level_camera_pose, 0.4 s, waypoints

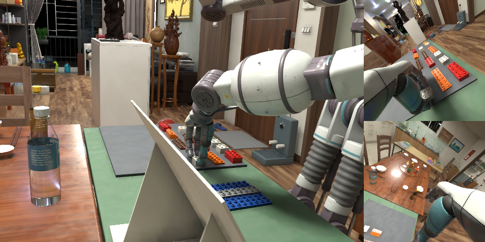R -94 -115 1280, 0 100 0, -98 0 -18, 119, tips 21 -14 152, 30 130 154, 6 130 155. L 64 362 1001, -1 100 2, 31 2 -95, 36, tips 21 -30 153, 34 -86 155, 9 -86 155. Camera 398, 1 25 97, 100 -5 0
R477471570500600500402500482119t500500500i500500500m500500500 L516590500499600502531502405036t500500500i500500500m500500500

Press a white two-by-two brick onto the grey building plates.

L516591500499600502531502405014t500494500i500505500m500506500
